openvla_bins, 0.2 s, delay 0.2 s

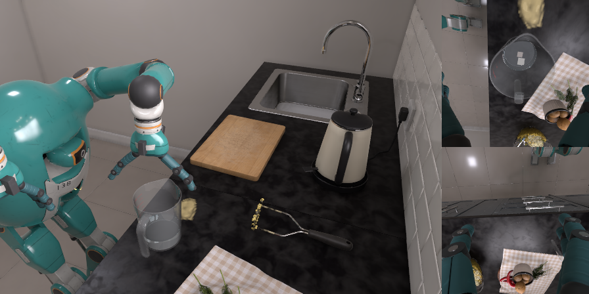R -397 157 665, 0 84 55, 36 -51 78, 126, tips 0 -75 146, 12 74 147, -12 74 147. L -168 92 835, -3 90 44, 97 14 -22, 126, tips 0 102 126, 12 -102 129, -12 -102 129. Camera 712, 0 -83 -55

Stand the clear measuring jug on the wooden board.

128 128 128 128 128 128 255 128 128 128 128 128 128 128 128 128 130 140 131 128 125 126 255 128 125 130 128 130 129 128 130 129
